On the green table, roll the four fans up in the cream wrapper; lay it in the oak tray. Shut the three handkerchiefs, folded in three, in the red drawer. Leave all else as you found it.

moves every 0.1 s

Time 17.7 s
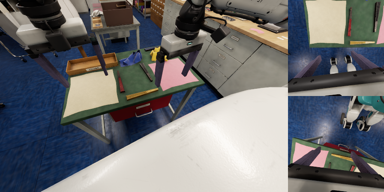C555 R531579322500600500411500454128e605524313 L449569313500600500589500546128e404515254 E473554

hold
hold
hold
hold
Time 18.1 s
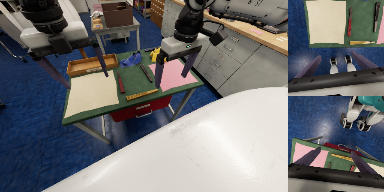C555 R531580322500600500411500454128e605524313 L449571313500600500589500546128e403514254 E473554

L500499500
R500499500 E503496
E516481
E532461
E540452
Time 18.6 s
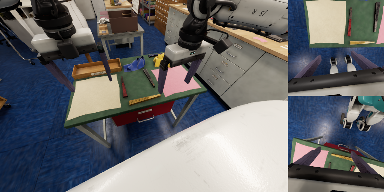C551 R536581319500600500409500460128e609525306 L454572315500600500591500540128e405516259 E477550

E531463
hold
hold
hold
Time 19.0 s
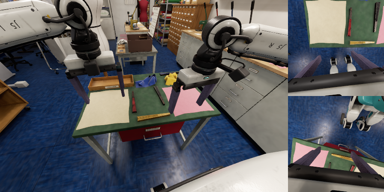C543 R546584314500600500405500469128e617528294 L463575319500600500595500530128e409519268 E483543

hold
hold
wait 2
B500500495
B501500486
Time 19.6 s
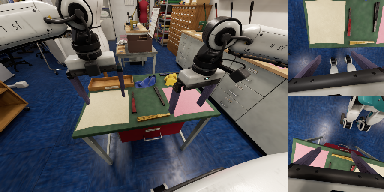C543 R546584314500600500405500470128e617528294 L463575319500600500595500530128e409519268 E483543

B503500475
R501500500 L501500501 B504500465
L501500501 B505500455
B505500447
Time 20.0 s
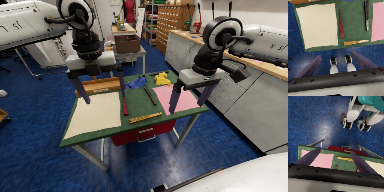C543 R546584314500600500405500470128e616528295 L463575319500600500595500530128e408519266 E483543

R501500500 L501500500 B506499439
B507499433
B508500428
B508500425
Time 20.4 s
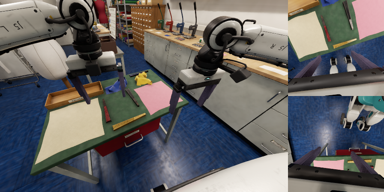C543 R546584314500600500405500470128e615528296 L464575319500600500595500530128e408519265 E483543

B508499423
B508499423
B507499423
B507500426
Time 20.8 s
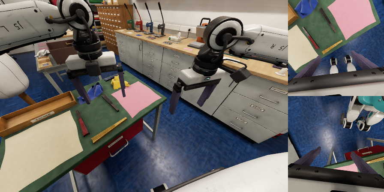C543 R546584314500600500405500470128e615528296 L464575319500600499595500530128e408519265 E483543

B507500430
B507500436
B506499443
B505500451
